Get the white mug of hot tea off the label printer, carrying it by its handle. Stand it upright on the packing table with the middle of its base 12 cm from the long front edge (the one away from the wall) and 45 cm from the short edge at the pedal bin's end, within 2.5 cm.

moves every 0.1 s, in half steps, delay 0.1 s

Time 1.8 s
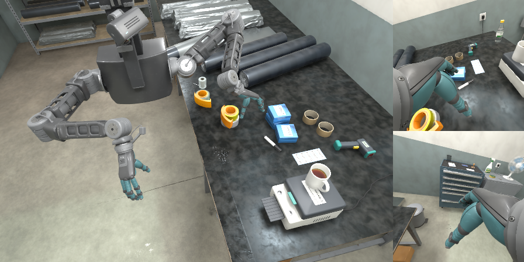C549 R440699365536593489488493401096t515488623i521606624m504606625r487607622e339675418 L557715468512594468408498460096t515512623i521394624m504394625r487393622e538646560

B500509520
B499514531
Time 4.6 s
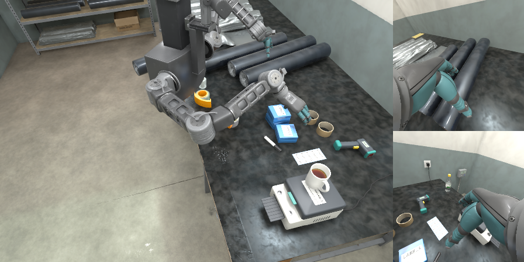C549 R602699449533593519566493425096t515488623i521606624m504606625r487607622e495675409 L604715605532594487469498405096t515512623i521394624m504394625r487393622e522646652

R499504488503502497500t500511501i500489501m500488500r500488500
R496508474508504493500
R491514447513506486500t500513501i500487501m500488500r500489500
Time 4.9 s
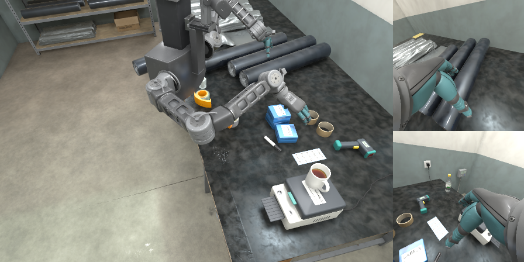C549 R602700447534592520565493424091t515494624i521599626m504600625r488600622e493676407 L604715605532594487469498405096t515512623i521394624m504394625r487393622e522646652

R489520429519508482500t500512500i500489500m500488500r500489500
R487528413523510480500t500512500i500489500m500488500r500488500
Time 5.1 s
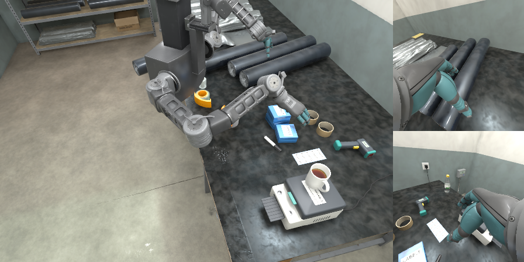C549 R601701442540589524563493422077t515501624i521592626m504593625r488594622e487680403 L604715605532594487469498405096t515512623i521394624m504394625r487393622e522646652

R489532409524510476500t500512500i500490500m500488500r500489500
R488534406524512476500t500511500i500489500m500488500r500488500
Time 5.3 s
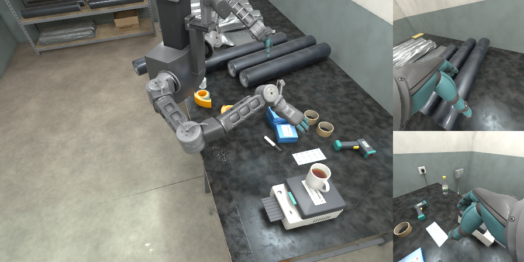C549 R600704432547583530559495420061t515508624i521585626m504585625r488586622e479685399 L604715605532594487469498405096t515512623i521394624m504394625r487393622e522646652

R488534406524512476500t500510500i500488500m500488500r500488500
R490536407524510476500t500509500i500488500m500488500r500488500
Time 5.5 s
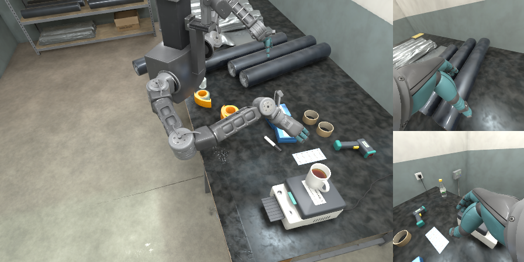C549 R599708423556576535555497417048t515515625i521578626m504578625r488579622e472689397 L604715605532594487469498405096t515512623i521394624m504394625r487393622e522646652

R492538408527510475500t500509500i500494500m500493500r500489500
R491542410527512475500t500509500i500494500m500495500r500494500
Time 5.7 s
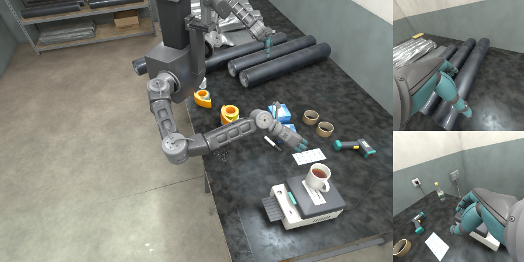C549 R599711413563567539553500415035t515520625i521571626m504571626r488571622e465693395 L604715605532594487469498405096t515512623i521394624m504394625r487393622e522646652

R493542411524512476500t500502499i500496499r500496500
R494544412524512476500t501511497i500489498m500494499r500499500
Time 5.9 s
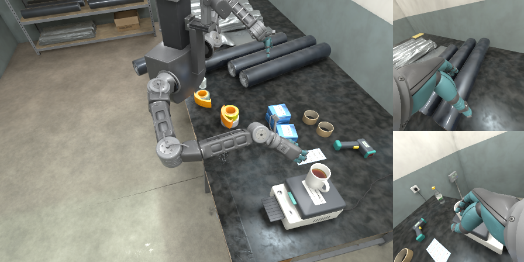C549 R598715404571557542549504413028t515526625i521568626m504568625r488567622e461697395 L604715605532594487469498405096t515512623i521394624m504394625r487393622e522646652

R496544412525512474500t500503499i500497499m500499499
R498548413524512476500t501512498i500494499m500497499
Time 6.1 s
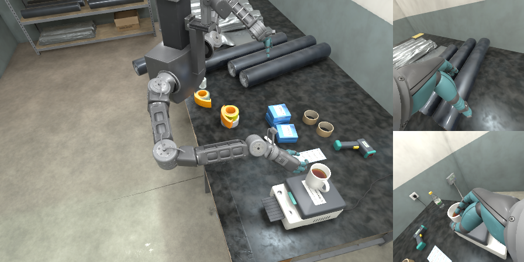C549 R598719394577546544546508411020t516529623i521563625m504565625r488566622e458700395 L604715605532594487469498405096t515512623i521394624m504394625r487393622e522646652

R502550415524512476500t500497501i500502501m500500501
R509554418526512477500t500504499i500497499m500497499
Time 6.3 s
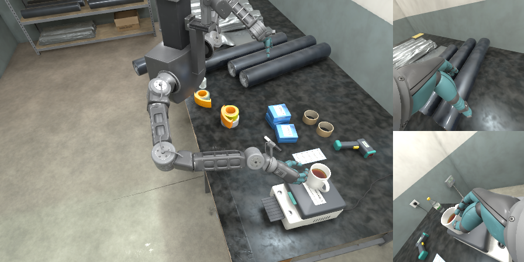C549 R598724385582536544543512410015t516533623i521561624m504565624r488566622e458704396 L604715605532594487469498405096t515512623i521394624m504394625r487393622e522646652

R513556424526512477500t499494502i500504501m500501501
R520550441521510479500
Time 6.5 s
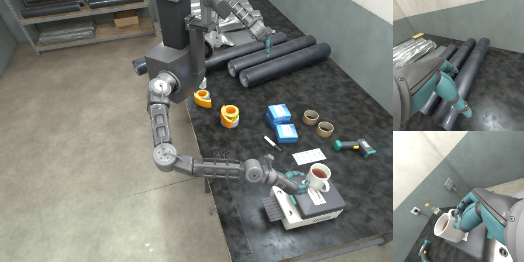C549 R599729377587524544541517410015t516533623i521561624m504564625r488566622e460706397 L604715605532594487469498405096t515512623i521394624m504394625r487393622e522646652

R525544459516508483500
R525530479511506490500m500501500
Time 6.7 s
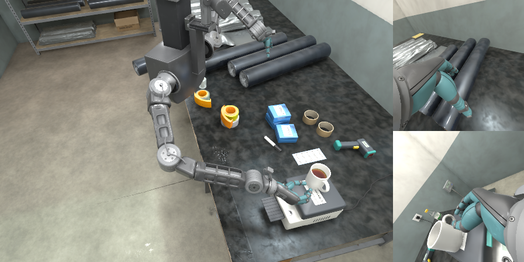C549 R601734371589514542539520410021t515529624i521564625m504565626r488566622e465707399 L604715605532594487469498405096t515512623i521394624m504394625r487393622e522646652

R519518491507504494500i500501500
R512510499503504497500
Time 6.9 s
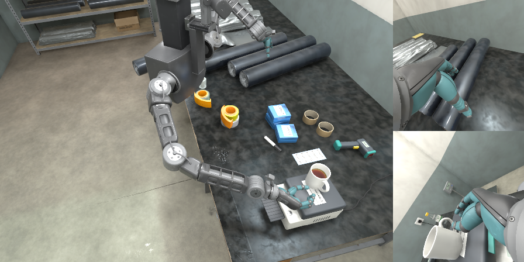C549 R603737369591510541538522410022t515528625i521565625m504566625r488566622e468708400 L604715605532594487469498405096t515512623i521394624m504394625r487393622e522646652

R504504500501502498500
hold
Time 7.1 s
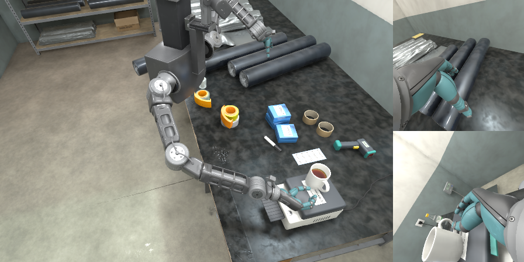C549 R604738369591508540538523410023t515528625i521566625m504566625r488566622e468710401 L604715605532594487469498405096t515512623i521394624m504394625r487393622e522646652

hold
hold
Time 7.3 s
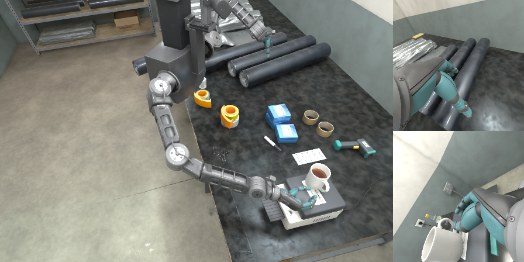C549 R604738369591508540538522410023t515528625i521566625m504566625r488566622e468710401 L604715605532594487469498405096t515512623i521394624m504394625r487393622e522646652

hold
R508502502
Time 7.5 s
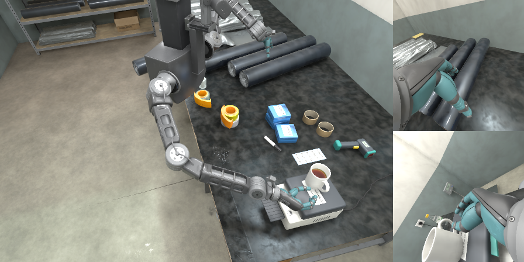C549 R604738369591508540538522410023t515528625i521566625m504566625r488566622e468710401 L604715605532594487469498405096t515512623i521394624m504394625r487393622e522646652

R519502502
R537504506
